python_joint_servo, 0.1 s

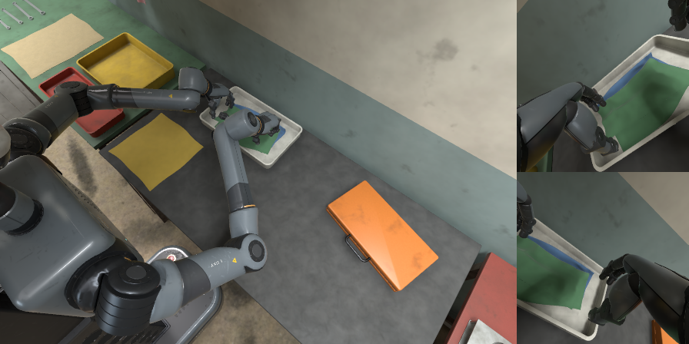R joints 44 23 -45 91 15 -79 55, 665 -36 135, 8 0 -100, 100 1 8, 60, tips 17 8 124, 27 85 125, 6 85 125, -13 40 67. L joints 48 50 -54 96 41 -68 56, 660 179 100, -8 0 -100, -100 -1 8, 68, tips 16 -4 124, 27 -89 125, 6 -89 125, -13 -40 67. Torso joints 659. Base. Camera 194 -430 977, 36 32 -88, 67 -74 0
right.servo_j([0.776, 0.404, -0.785, 1.597, 0.253, -1.379, 0.956])
right.gripper.move(0.060)
right.move_thumb(0.017, 0.008, 0.124)
right.move_index(0.027, 0.085, 0.125)
right.move_middle(0.006, 0.085, 0.125)
right.move_ring(-0.013, 0.040, 0.067)
left.servo_j([0.835, 0.879, -0.950, 1.678, 0.719, -1.192, 0.971])
left.gripper.move(0.068)
left.move_thumb(0.016, -0.004, 0.124)
left.move_index(0.027, -0.089, 0.125)
left.move_middle(0.006, -0.089, 0.125)
left.move_ring(-0.013, -0.040, 0.067)
torso.move(0.659)
base.move(0.000, 0.000, 0.000)

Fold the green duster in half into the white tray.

right.servo_j([0.748, 0.432, -0.779, 1.667, 0.266, -1.425, 0.956])
right.gripper.move(0.067)
right.move_thumb(0.017, 0.003, 0.124)
right.move_index(0.027, 0.089, 0.125)
right.move_middle(0.006, 0.090, 0.125)
left.servo_j([0.821, 0.896, -0.942, 1.718, 0.747, -1.225, 0.974])
left.gripper.move(0.078)
left.move_thumb(0.017, 0.004, 0.124)
left.move_index(0.028, -0.097, 0.125)
left.move_middle(0.006, -0.097, 0.125)
left.move_ring(-0.013, -0.041, 0.066)
